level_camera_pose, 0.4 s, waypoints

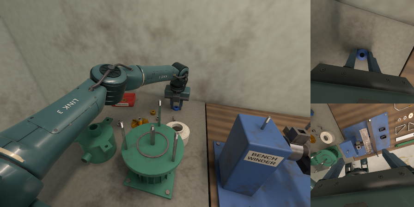R 329 37 206, 0 100 0, 93 0 -36, 110. L 107 405 560, 6 98 20, 97 -1 -25, 31. Base. Head 21 34. Camera 419, 0 57 82, 100 0 0
R582509301500600500593500464110 L527601390506598520597499475031 B500500500 E500500

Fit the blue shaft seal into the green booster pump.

L526598389506598520597499475000
